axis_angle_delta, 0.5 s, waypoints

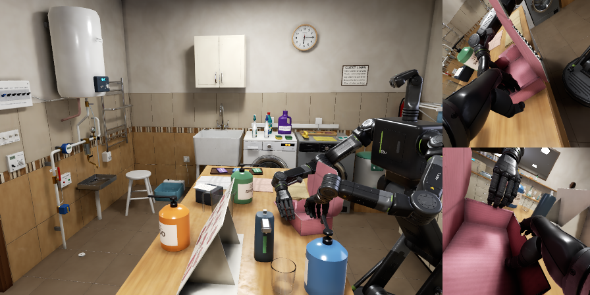R 543 1 897, -12 50 -86, 36 82 43, 75, tips 14 5 125, 20 95 126, 4 95 125, -13 96 121, -27 95 107. L 473 127 948, -4 -4 -100, 4 100 -4, 31, tips 15 -24 124, 21 -67 124, 4 -72 126, -13 -70 122, -28 -73 109. Base. Camera 1082 1210 1537, -16 -96 -23, -99 17 -1

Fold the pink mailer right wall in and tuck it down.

right position: -0.1 0.1 -1.8; rotation: 0.70 -0.46 0.55 1.6; gripper: 9.2; thumb: -1.9 -1.7 -0.6; index: 0.1 -0.1 0.0; middle: 0.0 -0.1 0.0; ring: 0.0 0.0 0.0; little: -0.1 0.1 -0.1
left position: 0.1 0.4 -2.2; rotation: 0.95 0.32 0.05 1.5; gripper: 3.1; thumb: 0.0 0.0 0.0; index: -0.1 -0.6 0.2; middle: 0.1 0.3 -0.3; ring: 0.0 0.1 0.0; little: 0.0 -0.1 0.0
base: 0.0 0.0 0.0
